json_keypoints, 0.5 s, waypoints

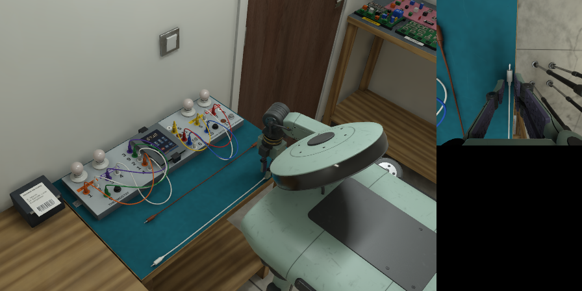R 464 -267 903, 0 0 -100, -100 -1 0, 18. Base. Camera -166 676 2112, 48 -52 -70, -70 -71 5
{"arm": {"points": [464.0, -266.9, 1023.1, 483.1, -266.8, 903.1, 445.2, -267.1, 903.0]}, "base": [0.0, 0.0, 0.000]}

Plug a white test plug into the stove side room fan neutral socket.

{"arm": {"points": [463.4, -265.8, 1001.3, 478.4, -265.8, 881.3, 448.4, -265.8, 881.3]}, "base": [-0.1, 0.0, 0.000]}
